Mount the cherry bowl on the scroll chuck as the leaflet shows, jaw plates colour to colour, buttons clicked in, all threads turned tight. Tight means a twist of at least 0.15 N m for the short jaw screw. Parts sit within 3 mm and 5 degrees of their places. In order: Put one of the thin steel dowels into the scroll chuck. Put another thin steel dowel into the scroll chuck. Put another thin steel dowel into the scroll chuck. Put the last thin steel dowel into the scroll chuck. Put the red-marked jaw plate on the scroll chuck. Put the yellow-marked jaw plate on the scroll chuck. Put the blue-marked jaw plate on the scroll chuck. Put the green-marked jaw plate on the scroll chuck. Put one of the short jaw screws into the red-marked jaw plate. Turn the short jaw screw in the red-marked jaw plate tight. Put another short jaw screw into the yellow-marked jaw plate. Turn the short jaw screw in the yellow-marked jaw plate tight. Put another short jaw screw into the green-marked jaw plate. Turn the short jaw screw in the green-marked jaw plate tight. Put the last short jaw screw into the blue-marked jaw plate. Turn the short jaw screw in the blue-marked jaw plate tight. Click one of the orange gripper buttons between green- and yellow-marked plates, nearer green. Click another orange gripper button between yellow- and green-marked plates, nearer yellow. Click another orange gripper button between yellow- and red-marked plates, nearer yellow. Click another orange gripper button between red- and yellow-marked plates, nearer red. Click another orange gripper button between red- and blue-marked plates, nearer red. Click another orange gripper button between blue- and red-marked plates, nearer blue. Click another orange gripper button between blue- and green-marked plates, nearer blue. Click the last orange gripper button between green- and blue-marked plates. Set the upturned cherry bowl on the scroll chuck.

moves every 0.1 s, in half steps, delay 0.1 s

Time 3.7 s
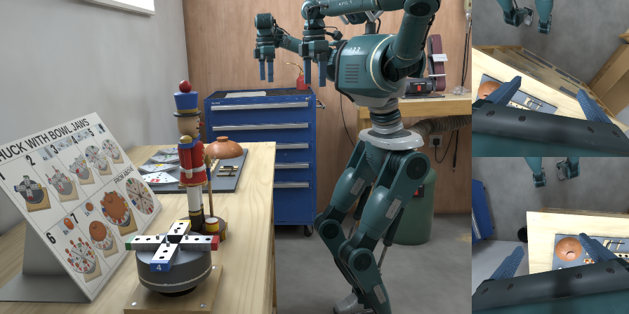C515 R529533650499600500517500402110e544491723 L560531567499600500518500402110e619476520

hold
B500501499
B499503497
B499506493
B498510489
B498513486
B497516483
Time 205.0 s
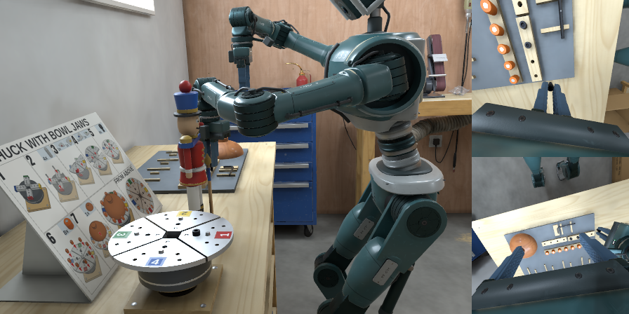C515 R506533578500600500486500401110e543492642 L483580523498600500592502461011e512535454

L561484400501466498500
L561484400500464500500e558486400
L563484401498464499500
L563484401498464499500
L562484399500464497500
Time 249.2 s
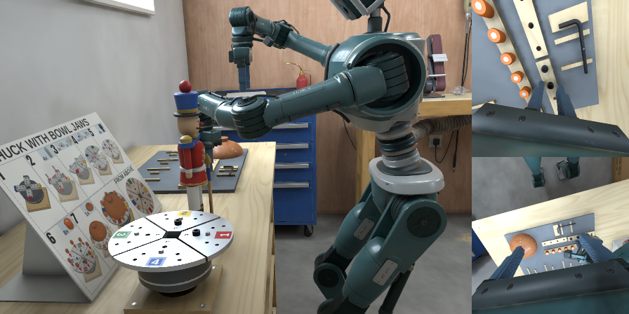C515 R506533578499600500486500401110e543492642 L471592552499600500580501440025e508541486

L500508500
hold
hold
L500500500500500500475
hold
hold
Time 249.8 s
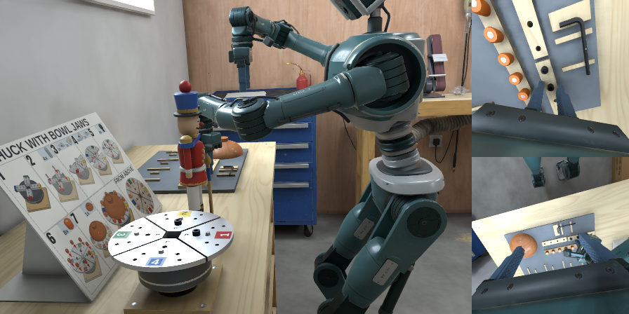C515 R506533578499600500486500401110e543492642 L471593552498600500580501440014e508542486

hold
hold
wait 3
L500484500
L500466500
L503452497
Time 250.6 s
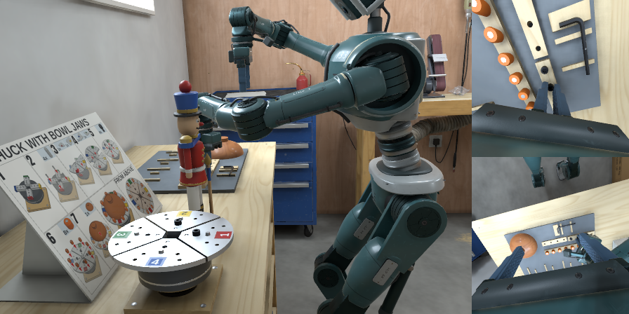C515 R506533578500600500486500401110e543492642 L471591552498600500580501440011e508540486

L508452491500496500500
L517464473500490500500
L528478450500484500500e500494440
L540486426500478500500
L549486411500472497500
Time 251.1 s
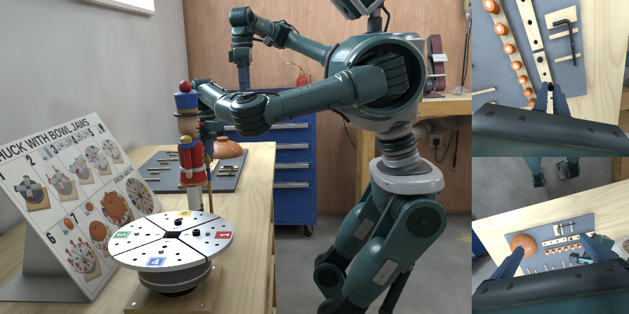C515 R506533578499600500486500401110e543492642 L475582545498600500585502447011e507538474

L556486403500468497500
L557486402498468499500
L558486400500468500500
L557486399500466497500
L557486399500466497500
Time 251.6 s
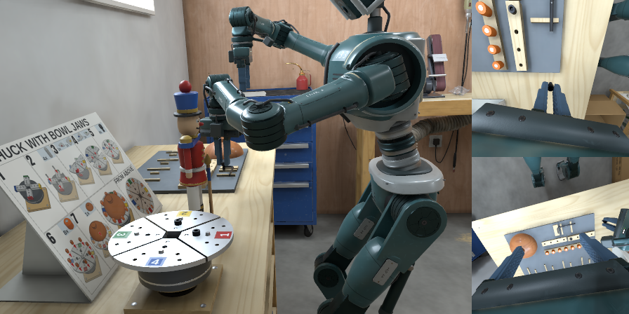C515 R506533578500600500486500401110e543492642 L491578517498600501597502476011e516540447

L557486402498468499500
L558486400500472500500e567482405
L557484399501476498500e577472406
L557484399500478497500e587466406
L555486401500478497500
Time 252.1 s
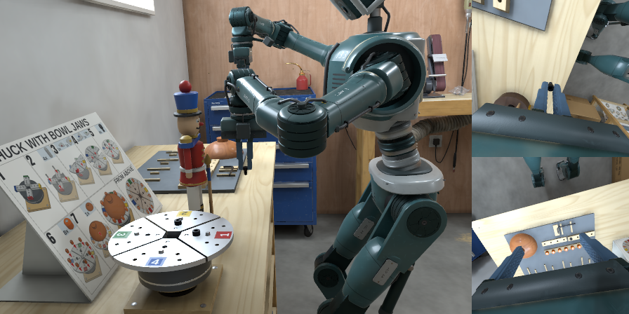C515 R506533578500600500486500401110e543492642 L505574494498600501600502498011e535535423

L557486399498480499500
L557484399500482500500
L557484402500474500500
L557486402500462497500
L555486401500454497500
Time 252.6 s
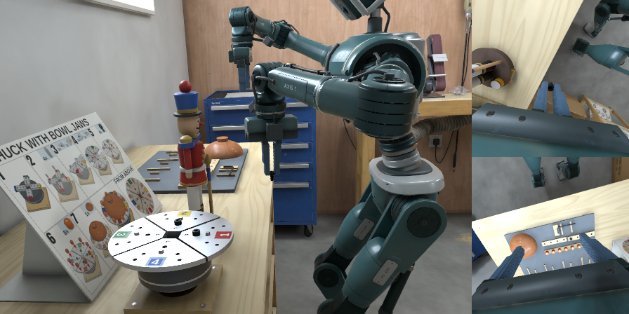C515 R506533578500600500486500401110e543492642 L520571468498600500598502520011e568521406

L555484401500450500500
L558484400500452500500
L557484399500458500500e638444527
L555484398500462500500e627458537
L555484401500464500500e612470543
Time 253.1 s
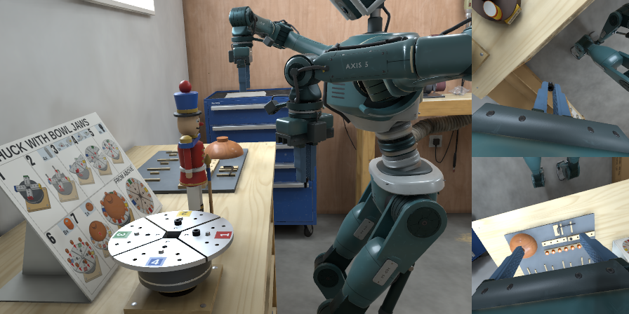C515 R506533578500600500486500401110e543492642 L534567442498600501582501557011e605505410

L557486402498468499500e594480543
L552486405498470499500
L536488415498472499500
L514490429498474499500
L476494450498478499500
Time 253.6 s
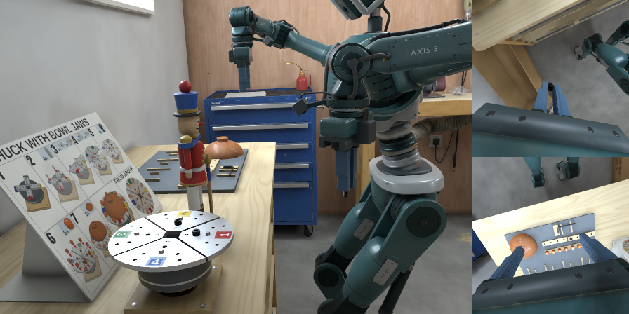C515 R506533578499600500486500401110e543492642 L546563418499600500563501577011e622501418

L443496469500482500500
L410498483500486500500e413516455
L392500489500486500500e396526454
L384502493500488500500e386534459
L384502496499490502500
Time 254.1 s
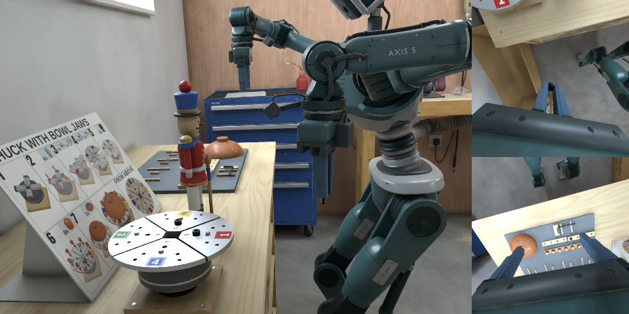C515 R506533578499600500486500401110e543492642 L527562412499600501551500586011e599505408

L384500496499494502500
L386500494499494502500
L384502493499494502500
L383502495497492500500
L381502493497490500500
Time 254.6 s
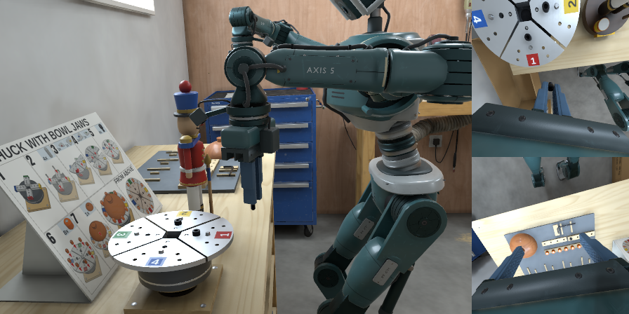C515 R506533578499600500486500401110e543492642 L497563410499600501545500589011e569520406

L383502492499486502500e376552538
L385502492499482502500
L389498494499478502500
L401500494497478500500
L419504495497482500500
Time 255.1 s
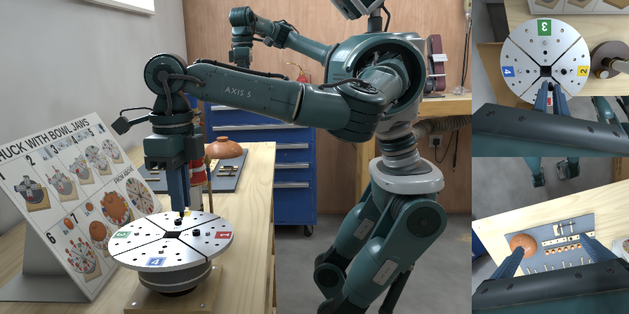C515 R506533578499600501486500401110e543492642 L468563409500600501530499595011e537528420

L450514495497490503500
L474522494497496503500
L491522492
L496514499
L500506500
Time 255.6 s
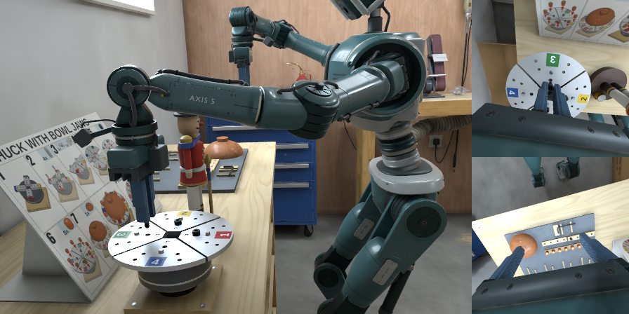C515 R506533578499600500486500401110e543492642 L458568408499600500524500597011e530529426

hold
hold
hold
hold
L500502500
L500504500
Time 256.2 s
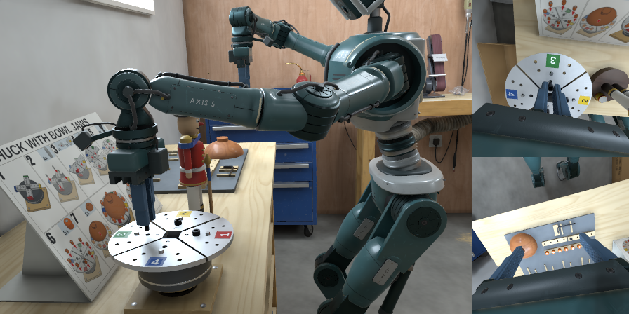C515 R506533578499600500486500401110e543492642 L458568408499600500524500597011e530529425

L500506500
L500506500
L500508500
L498508499
L498510499
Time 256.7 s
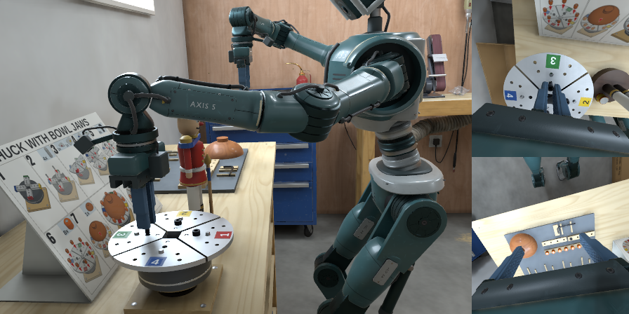C515 R506533578499600500486500401110e543492642 L458570408499600500524500597011e531530425

L500512500
L502510501
L501508498
hold
L500502500
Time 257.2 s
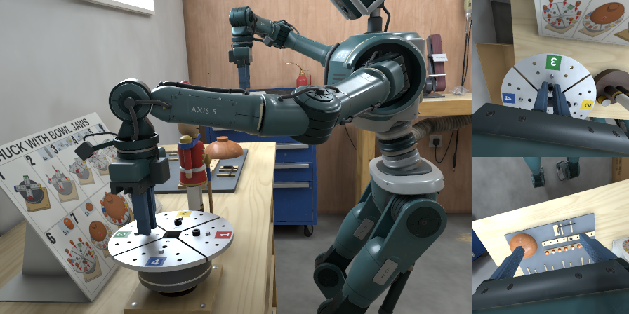C515 R506533578499600500486500401110e543492642 L458572408499600500524500597011e531530425

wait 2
L500502500500544500500
L500502500500590500500
L500502500500614500500
L500502500500614500500e500492497
L500502500500614500500
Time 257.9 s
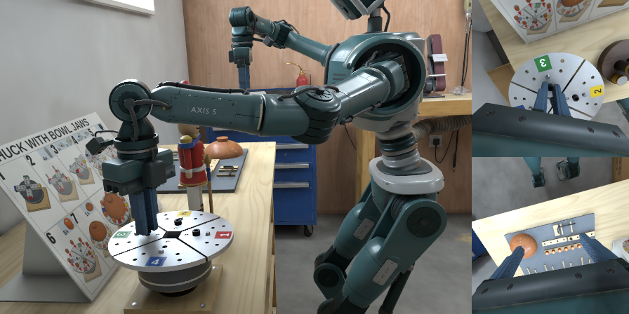C515 R506533578499600500486500401110e543492642 L458572408499600500582501558011e531530425

L500502500500614500500
L500502500500614500500
L502502501500616500500
L502500501500616500500
L502500501500616500500
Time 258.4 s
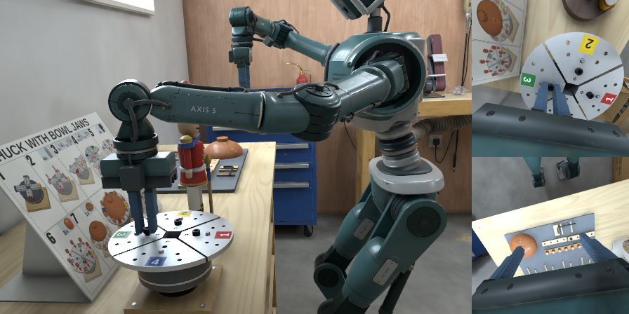C515 R506533578500600500486500401110e543492642 L458572408499600500592501460011e531529425

L502500501500614500500e503494497
L502500501500614500500
L502500501500614500500
L503500500498614499500
L503500500498616499500
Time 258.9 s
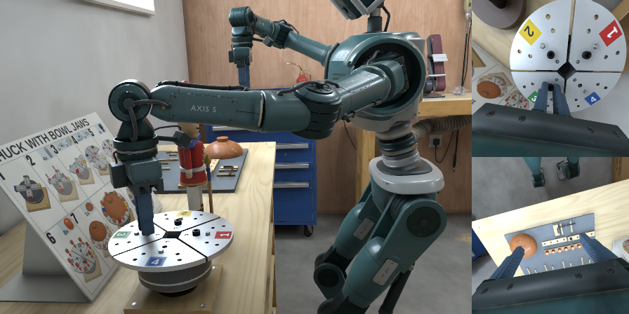C515 R506533578500600500486500401110e543492642 L458572408499600500524500403011e531528424

L503500500498616499500
L501500498500614500500e500488497
L501500498500614500500
L501500498498614499500
L501500498498614499500
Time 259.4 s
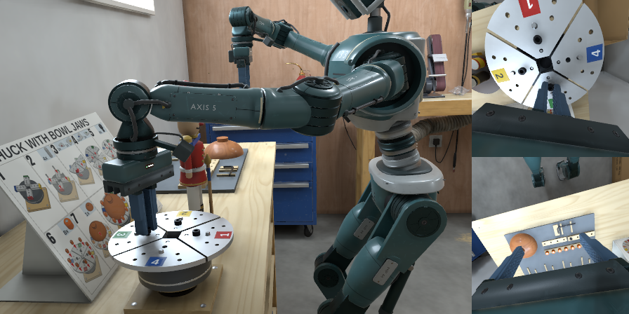C515 R506533578499600500486500401110e543491642 L458572408499600500429499429011e531527424

L501500498500616500500
L501500498500614500500
L501500498500614500500
L500500497500616500500
L498500499500614500500
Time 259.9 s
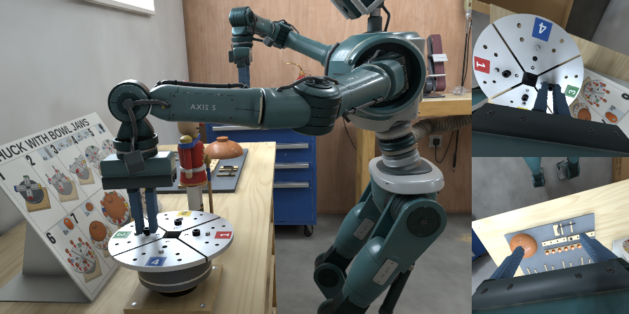C515 R506533578499600500486500401110e543491642 L458572408499600500406499533011e531527424

L498500499499610502500
L498500499499592502500
L498500499499568502510e504492495
L498500499500538500507
hold
